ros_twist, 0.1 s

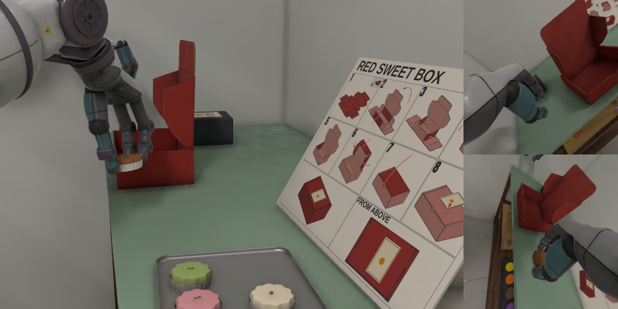R 643 -106 110, 10 -7 -99, 54 84 0, 45, tips 22 23 153, 30 88 154, 5 89 154. L 649 409 173, 16 -3 -99, -96 22 -16, 24, tips 21 -36 153, 30 -80 154, 5 -80 154. Base. Camera 616 -917 318, 25 94 -25, 97 -25 0

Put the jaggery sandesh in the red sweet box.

right_twist: {linear: {x: -0.122, y: 0.201, z: 0.024}, angular: {x: -0.04, y: -0.04, z: 0.22}}
right_gripper: {position: 0.031}
right_thumb: {thumb_x: 0.000, thumb_y: 0.000, thumb_z: 0.000}
right_index: {index_x: 0.000, index_y: 0.000, index_z: 0.000}
right_middle: {middle_x: 0.000, middle_y: 0.000, middle_z: 0.000}
left_twist: {linear: {x: 0.000, y: 0.000, z: 0.000}, angular: {x: 0.00, y: 0.00, z: 0.00}}
left_gripper: {position: 0.024}
left_thumb: {thumb_x: 0.000, thumb_y: 0.000, thumb_z: 0.000}
left_index: {index_x: 0.000, index_y: 0.000, index_z: 0.000}
left_middle: {middle_x: 0.000, middle_y: 0.000, middle_z: 0.000}
cmd_vel: {linear: {x: 0.000, y: 0.000}, angular: {z: 0.00}}
